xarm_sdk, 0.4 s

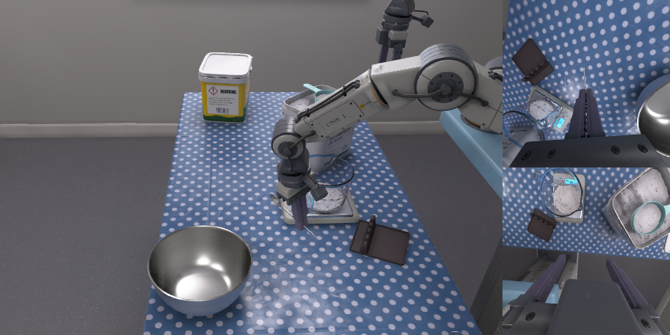R 499 -350 357, 0 0 -100, 0 -100 0, 80. L 758 -4 151, -19 -9 -98, 80 57 -21, 1. Camera 926 789 840, -5 -83 -56, -100 5 2
right.set_servo_cartesian([498.7, -349.7, 357.0, 180.0, 0.0, 0.0])
right.set_gripper_position(850)
left.set_servo_cartesian([757.7, -4.1, 151.4, -168.1, -2.1, 125.1])
left.set_gripper_position(14)

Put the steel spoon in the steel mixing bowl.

right.set_servo_cartesian([498.7, -349.7, 357.1, 180.0, 0.0, 0.0])
left.set_servo_cartesian([885.9, 68.5, 141.6, -197.4, -8.4, 101.1])
left.set_gripper_position(4)
